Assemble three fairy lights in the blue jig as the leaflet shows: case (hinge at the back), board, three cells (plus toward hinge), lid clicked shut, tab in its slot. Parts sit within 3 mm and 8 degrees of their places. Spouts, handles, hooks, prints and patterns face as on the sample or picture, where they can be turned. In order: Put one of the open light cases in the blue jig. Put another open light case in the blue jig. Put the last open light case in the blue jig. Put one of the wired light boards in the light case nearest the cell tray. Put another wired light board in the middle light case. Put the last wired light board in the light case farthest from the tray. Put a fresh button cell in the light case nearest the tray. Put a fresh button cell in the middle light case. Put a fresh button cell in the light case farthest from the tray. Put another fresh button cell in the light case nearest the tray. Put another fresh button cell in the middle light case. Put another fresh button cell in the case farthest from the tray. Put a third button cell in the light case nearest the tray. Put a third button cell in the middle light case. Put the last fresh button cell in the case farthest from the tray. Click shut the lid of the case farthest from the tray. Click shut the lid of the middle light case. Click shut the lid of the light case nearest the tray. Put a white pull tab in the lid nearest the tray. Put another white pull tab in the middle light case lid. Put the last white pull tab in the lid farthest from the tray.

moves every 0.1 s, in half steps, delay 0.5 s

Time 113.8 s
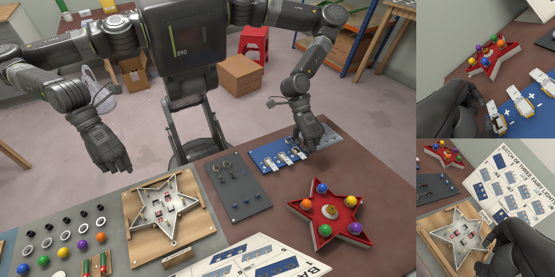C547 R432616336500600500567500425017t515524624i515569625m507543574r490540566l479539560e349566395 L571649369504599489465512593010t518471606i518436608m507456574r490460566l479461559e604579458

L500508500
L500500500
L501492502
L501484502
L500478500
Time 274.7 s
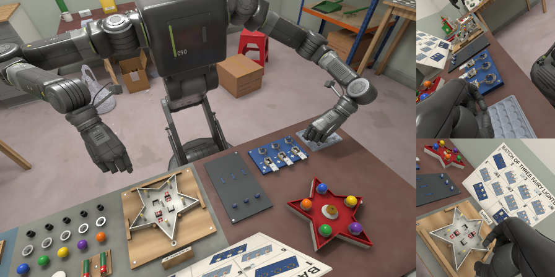C547 R432616336500600500567500425017t515524624i515569625m507543574r490540566l479539560e348566395 L586655385490600502589508545001t517465606i519443608m507456568r490459561l479460555e597603466

L498496471516470514500
L497498473517470515500
L497498473515468516500e495498482
L497498473513468518500
L500498474513468518500
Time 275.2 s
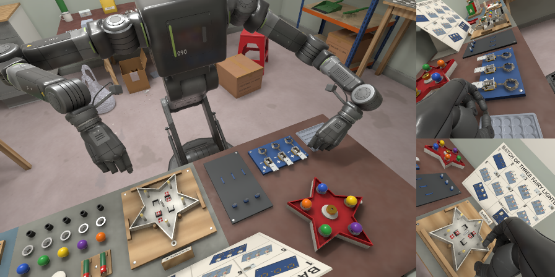C547 R432616336500600500567500425017t515524624i515569625m507543574r490540566l479539560e349566395 L584655378479596516572505569001t517465606i519443608m507456568r490459561l479460555e595604459

L498500475511472517500
L499502479509476514500
L499506487506482510500
L498508494503490505500
L499506498499496503500
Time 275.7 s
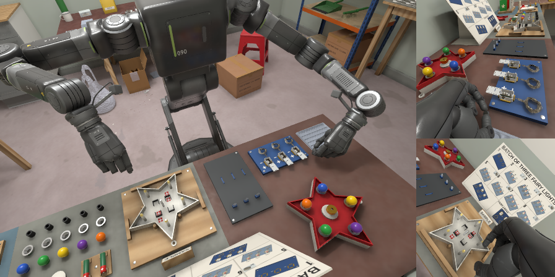C547 R432616336500600500567500425017t515524624i515569625m507543574r490540566l479539560e348565395 L583654370457588521546502589001t517465606i519443608m507456568r490459561l479460555e594604453

hold
L501500502
hold
hold
hold
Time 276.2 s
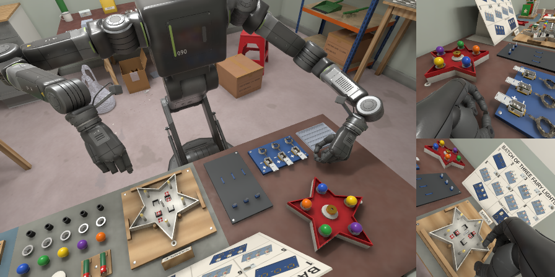C547 R432616336500600500567500425017t515524624i515569625m507543574r490540566l479539560e348565395 L582655365446582518531500595001t517465606i519443608m507456568r490459561l479460555e592606450

hold
hold
L499498503
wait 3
L497504502
L492508503
L490510504
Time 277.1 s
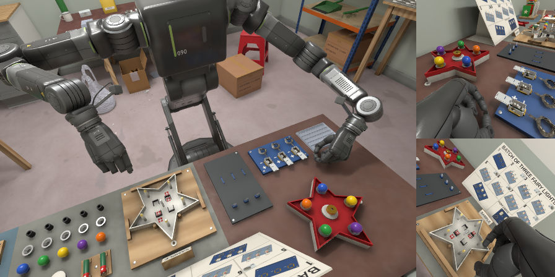C547 R432616336500600500567500425017t515524624i515569625m507543574r490540566l479539560e348565395 L582656366445582518531500595001t517465606i519443608m507456568r490459561l479460555e592606451

L490508504
L492504503
L493502504t501498499
L495500503
L495500503
hold
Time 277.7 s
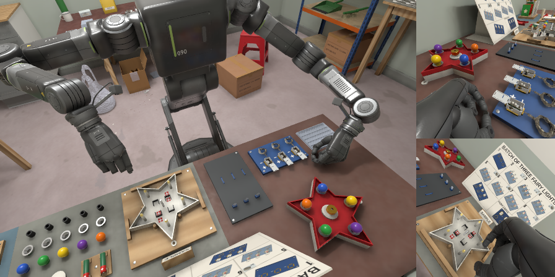C547 R432616336500600500567500425017t515524624i515569625m507543574r490540566l479539560e348565395 L580657366445582518531500595001t517465606i519443608m507456568r490459561l479460555e591607451

L497500502
L497500502
L497500502
hold
L498498501
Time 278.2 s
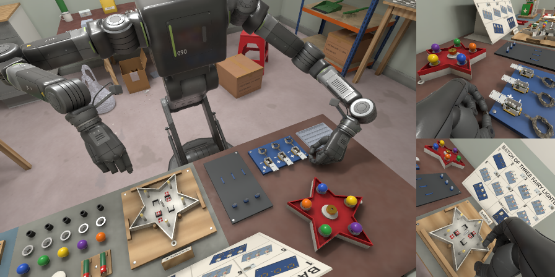C547 R432616336500600500567500425017t515524624i515569625m507543574r490540566l479539560e348565395 L579658367445582518531500595001t518465606i519443608m507456568r490459561l479460555e591608453

hold
hold
L503498501
L508496497
L514496491500502500500
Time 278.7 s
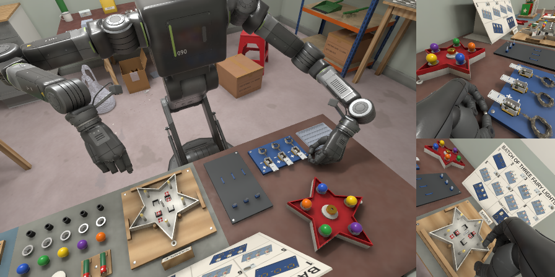C547 R432616336500600500567500425017t515524624i515569625m507543574r490540566l479539560e348565395 L578659367445582518531500595001t518465606i519443608m507456568r490459561l479460555e591608453

L516498485500504500500
L517500478501506502500
L516498473501508502500
L518498472501508502500
L517500475500508500500
